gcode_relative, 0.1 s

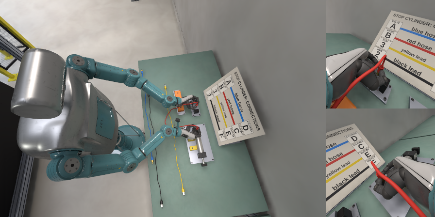R 666 -85 58, 76 47 -45, 50 -86 -5, 1, tips 19 36 104, 18 59 108, 6 45 62. L 698 68 62, 67 -54 -51, -64 -77 -2, 2, tips 19 -36 106, 18 -59 108, 6 -46 62. Base. Camera 445 -296 1006, 1 38 -93, 99 -14 -4

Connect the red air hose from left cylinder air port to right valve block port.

T1 G91 G1 X0.0 Y0.0 Z0.0 A0.0 B0.0 C0.0 S0.0
T1 M100 (thumb) -0.8 -5.8 3.3
T1 M100 (index) -1.5 6.2 4.4
T2 G91 G1 X0.0 Y0.0 Z0.0 A0.0 B0.0 C0.0 S0.0
T2 M100 (thumb) -0.6 6.1 4.0
T2 M100 (index) -1.5 -6.8 5.2
